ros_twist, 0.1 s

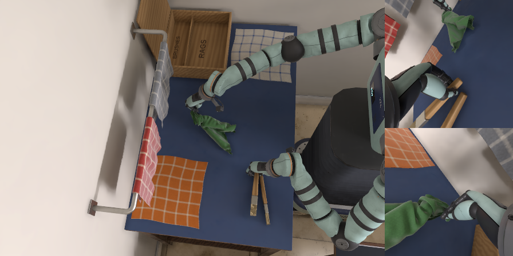R 699 -37 70, 0 0 -100, 98 17 0, 0, tips 9 41 104, 17 33 101, 1 48 108. L 440 191 34, 1 10 -100, -99 13 0, 10, tips 13 -28 105, 16 -50 105, 3 -50 106. Base. Camera 519 560 1364, 13 -37 -92, -99 -12 -9

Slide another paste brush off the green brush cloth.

right_twist: {linear: {x: 0.000, y: 0.000, z: 0.000}, angular: {x: 0.00, y: 0.00, z: 0.00}}
right_gripper: {position: 0.000}
right_thumb: {thumb_x: 0.000, thumb_y: 0.000, thumb_z: 0.000}
right_index: {index_x: 0.000, index_y: 0.000, index_z: 0.000}
right_middle: {middle_x: 0.000, middle_y: 0.000, middle_z: 0.000}
left_twist: {linear: {x: 0.017, y: 0.040, z: -0.014}, angular: {x: -0.16, y: 0.03, z: 0.34}}
left_gripper: {position: 0.000}
left_thumb: {thumb_x: 0.000, thumb_y: 0.000, thumb_z: 0.000}
left_index: {index_x: 0.000, index_y: 0.000, index_z: 0.000}
left_middle: {middle_x: 0.000, middle_y: 0.000, middle_z: 0.000}
cmd_vel: {linear: {x: 0.000, y: 0.000}, angular: {z: 0.00}}
